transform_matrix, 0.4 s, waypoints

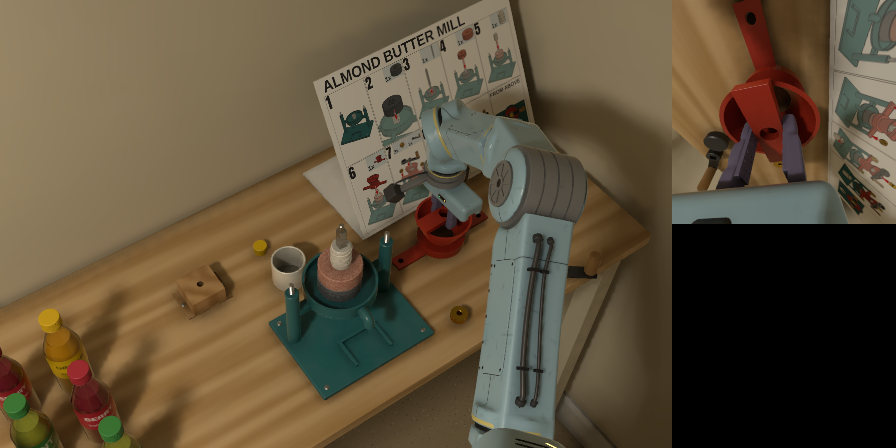R 569 -333 871, -1 0 -100, 100 3 -1, 27. Base. Camera -136 358 2062, 51 -35 -79, -55 -83 1
matrix: -0.033 0.999 -0.005 0.569 0.999 0.033 -0.004 -0.333 -0.004 -0.005 -1.000 0.871; gripper: 0.027
base: 0.000 0.000 0.000

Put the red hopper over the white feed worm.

matrix: -0.032 0.999 -0.006 0.588 0.999 0.032 -0.004 -0.275 -0.004 -0.006 -1.000 1.013; gripper: 0.000
